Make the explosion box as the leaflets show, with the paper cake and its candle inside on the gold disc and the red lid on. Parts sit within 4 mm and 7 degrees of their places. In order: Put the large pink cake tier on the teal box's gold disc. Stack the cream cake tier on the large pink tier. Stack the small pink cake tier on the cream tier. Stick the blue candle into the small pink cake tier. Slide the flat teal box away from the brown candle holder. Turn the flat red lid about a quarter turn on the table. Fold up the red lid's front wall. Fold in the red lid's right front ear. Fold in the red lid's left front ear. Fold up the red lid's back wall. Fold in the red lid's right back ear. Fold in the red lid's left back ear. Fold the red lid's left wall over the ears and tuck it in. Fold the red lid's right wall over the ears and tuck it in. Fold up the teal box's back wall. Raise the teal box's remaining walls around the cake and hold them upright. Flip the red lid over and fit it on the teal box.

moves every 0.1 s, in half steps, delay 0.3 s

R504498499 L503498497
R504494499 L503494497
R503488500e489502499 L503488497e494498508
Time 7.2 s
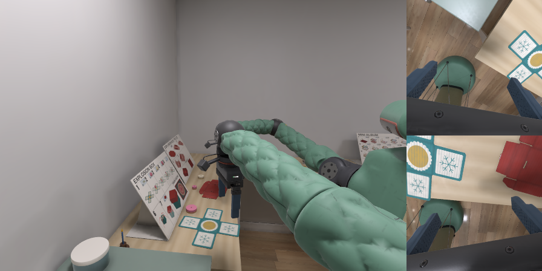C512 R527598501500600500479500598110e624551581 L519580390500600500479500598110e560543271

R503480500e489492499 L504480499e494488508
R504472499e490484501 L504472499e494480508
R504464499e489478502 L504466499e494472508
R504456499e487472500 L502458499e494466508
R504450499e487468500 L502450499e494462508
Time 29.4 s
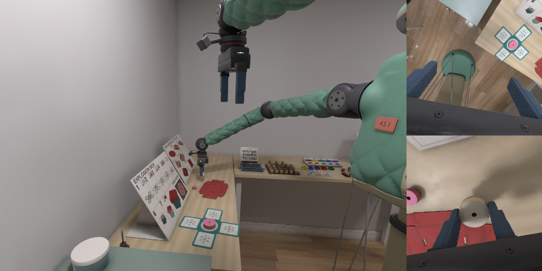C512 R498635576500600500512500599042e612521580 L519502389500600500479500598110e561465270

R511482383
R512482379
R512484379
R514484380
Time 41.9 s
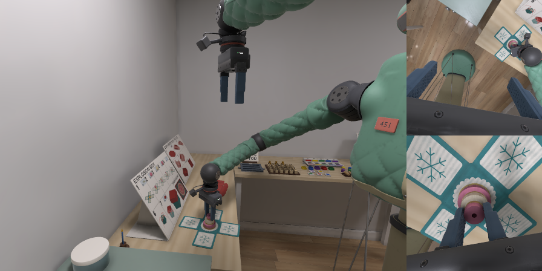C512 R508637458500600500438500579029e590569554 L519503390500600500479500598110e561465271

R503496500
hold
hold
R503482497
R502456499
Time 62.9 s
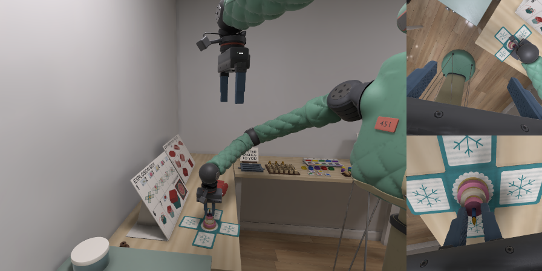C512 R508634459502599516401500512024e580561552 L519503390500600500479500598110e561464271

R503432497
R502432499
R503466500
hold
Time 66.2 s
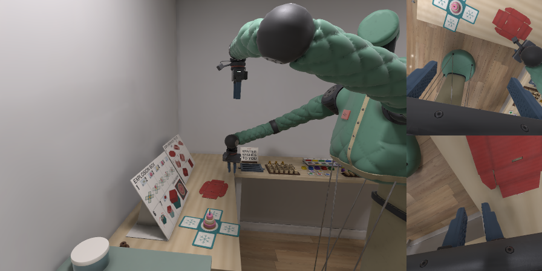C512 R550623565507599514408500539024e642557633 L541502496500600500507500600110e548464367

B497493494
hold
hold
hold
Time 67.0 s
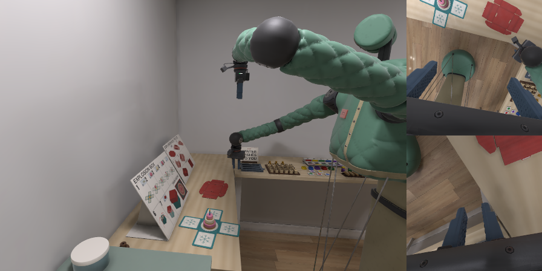C512 R558623578507599514410500543024e655557645 L546503509500600500511500599110e548464384

R465466419498498501540 L501498492
R454478394496496501540
R447488380494492502540
R448494384494492502525
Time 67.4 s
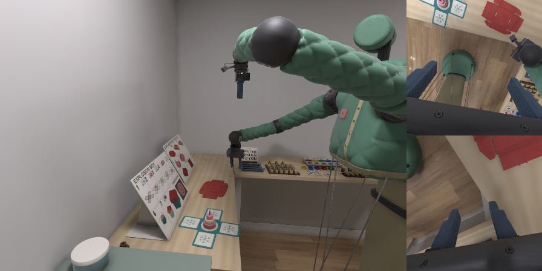C512 R556620574507599514410500543056e652559644 L547502510500600500512500599110e548464384

R448498381494492502500
R451502384494492502500
R450504383493492504500
R448506381493492504500
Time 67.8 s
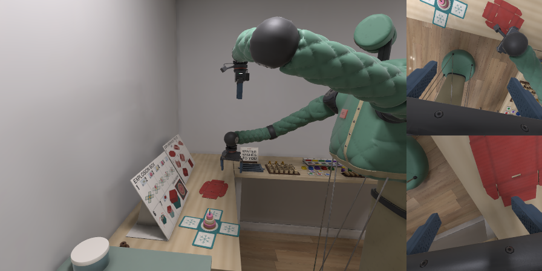C512 R544618549505599510408501538110e636568632 L546503509500600500511500599110e548464384

R446506378493492504500
R447508380494490505500
R450512383494492505500
R451516381494492502500
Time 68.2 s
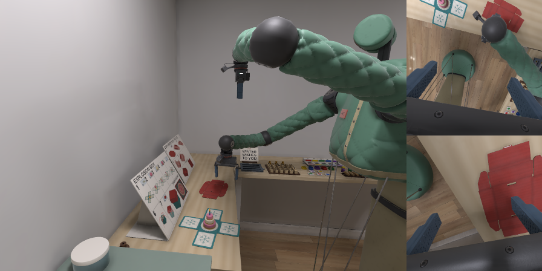C512 R534620526503600506406501533110e620577616 L546503510500600500511500599110e548464385

R449520385494494502500
R453526390495494504500
R464534415
R476536441
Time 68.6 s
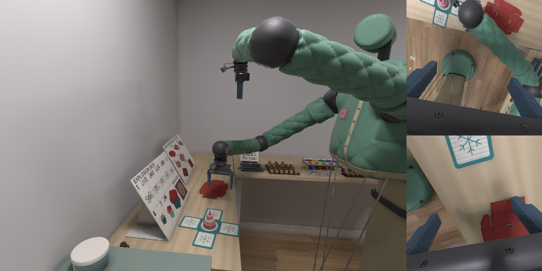C512 R522623502502600502404501527110e606582597 L546503509500600500511500599110e548464385

R489524472
hold
hold
hold
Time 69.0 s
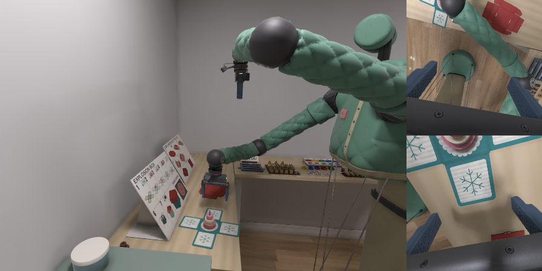C512 R515630486500600500403500525110e598585582 L546503509500600500512500599110e548464385

hold
R502498499
R501500502
hold
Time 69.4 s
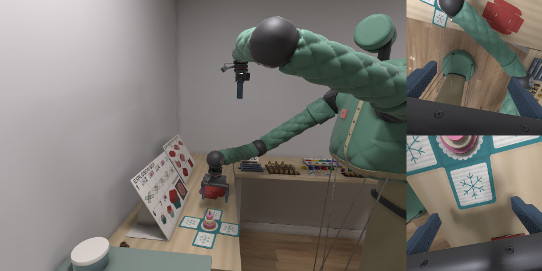C512 R515631486500600500403500525110e598586581 L546503509500600500511500599110e548464385

R503498503
hold
hold
hold
R500522497500498500491
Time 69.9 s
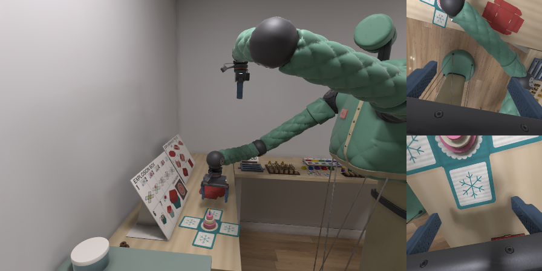C512 R515631486500600500403500525110e598586581 L546503509500600500511500599110e548464385

R500546497
R502558496e503512485
R502554496
R502548496
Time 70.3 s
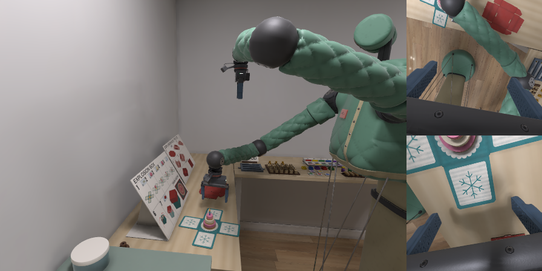C512 R515632486500600500403500525110e598586581 L546503509500600500511500599110e548464385

R503538497
R502524499
R502512499
R502504499
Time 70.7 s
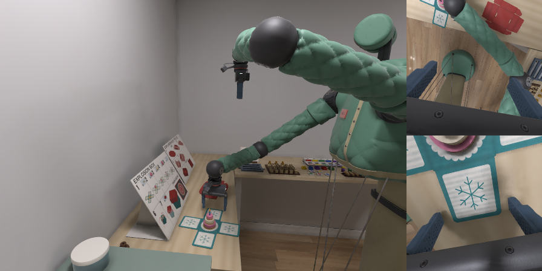C512 R515644486500600500403500525101e600589579 L546503509500600500511500599110e548464385

hold
hold
R503500497500500500497
hold
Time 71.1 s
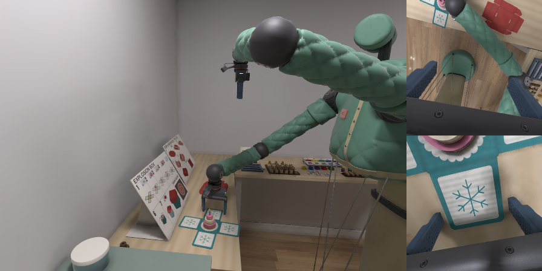C512 R515648486500600500403500525101e601590579 L546503509500600500511500599110e548464385

hold
R502500499500500500497
hold
R502500499500500500497
hold
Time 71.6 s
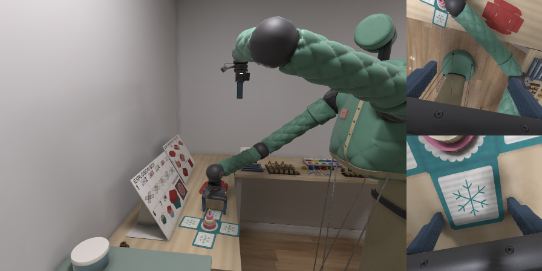C512 R515648486500600500403500525098e601590578 L546503509500600500511500599110e548464385

R503500497500500500497
hold
R503500497500500500497
hold
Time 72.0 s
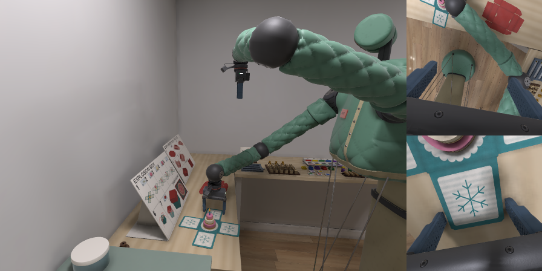C512 R515648486500600500403500525092e601590578 L546503509500600500511500599110e548464385

R502500499500500500497
hold
hold
hold
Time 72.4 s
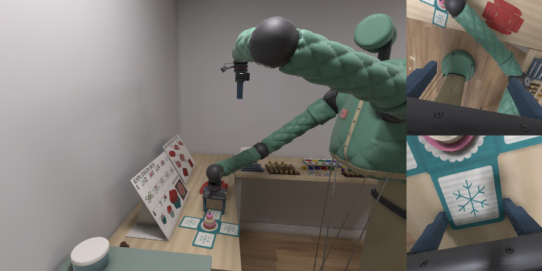C512 R515648486500600500403500525086e601590578 L546503509500600500511500599110e548464385

R502496499
R511496498500498500500
R527496495500496500500
R548496491500492500500
R566496488500490500500
R575498489500490500500 L504496499
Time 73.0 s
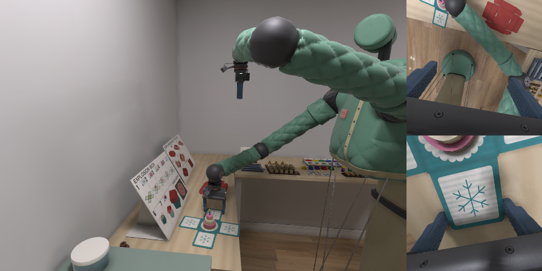C512 R515648486500600500403500524086e601590579 L546503509500600500511500599110e548464385

R577498489500490500500
R569498488500490500500
R555498490500490500500
R536498493
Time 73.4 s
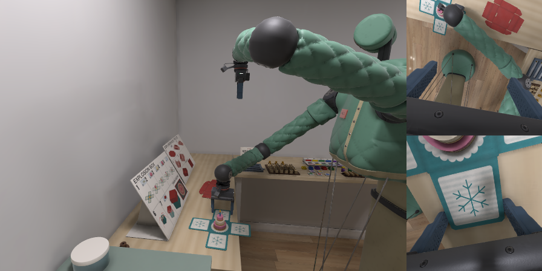C512 R527648484500600500402500518086e606593583 L546503509500600500511500599110e548464385

R519498494499496498500
hold
hold
hold
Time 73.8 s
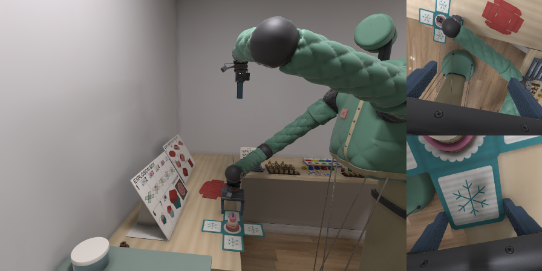C512 R538648482499600500401499512086e610594586 L546503509500600500511500599110e548464385

R502496499500500500524
hold
hold
hold
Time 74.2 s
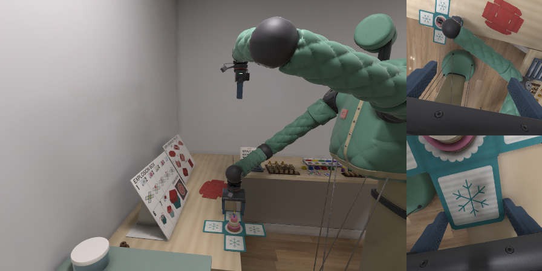C512 R539648482500600499401500511086e610594586 L546503509500600500511500599110e548464385

R502480499
R502448499
R492422515501502502500
R473414542501506502500
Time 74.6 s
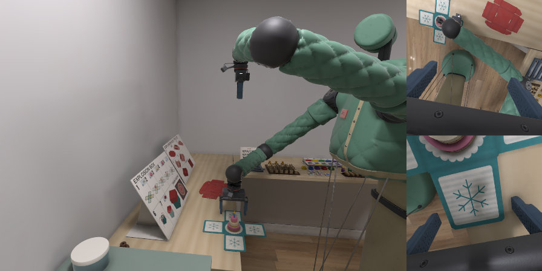C512 R539648482500600499401500511110e610594586 L546503509500600500511500599110e548464385

R455426570502510499500
R442442589500512500500
R437460599500510500500
R434470604500510500500
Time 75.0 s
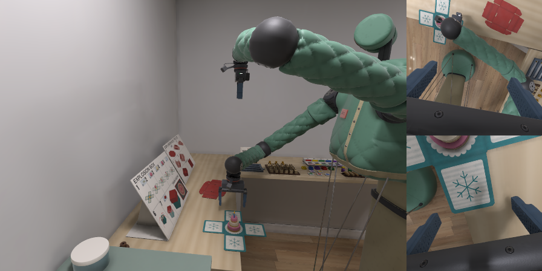C512 R538637484499600500401499512110e608590589 L546503509500600500511500599110e548464385

R434480601500510500500
R432488603500512500500
R445506587500510500500
R460524564501508502500
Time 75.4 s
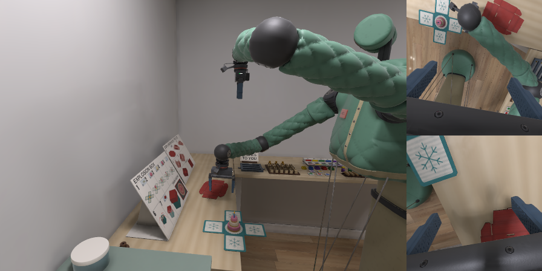C512 R524626505500600500402500520110e608582599 L546503510500600500511500599110e548464385

R480528533501506502500
R493514511
hold
hold
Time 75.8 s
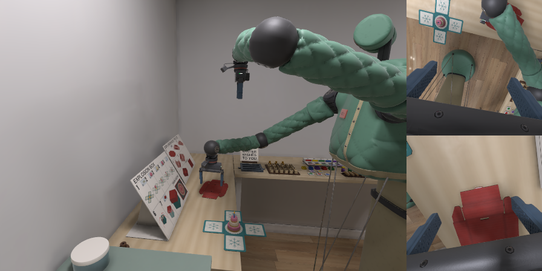C512 R512627523500600499404500527110e609578604 L546503510500600500511500599110e548464385

R503498497
hold
hold
R502498496
